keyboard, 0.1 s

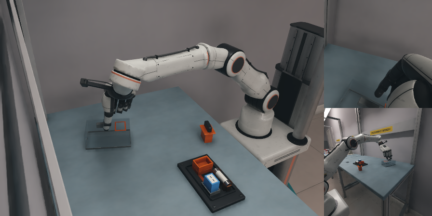R -177 614 856, -22 98 -3, -12 0 99, 23, tips 21 36 177, 22 97 178, 9 62 105, -15 58 93, -31 56 84. Base. Camera 702, 2 54 84, 100 -3 0

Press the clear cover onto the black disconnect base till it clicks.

> d1 f2 q1 x9
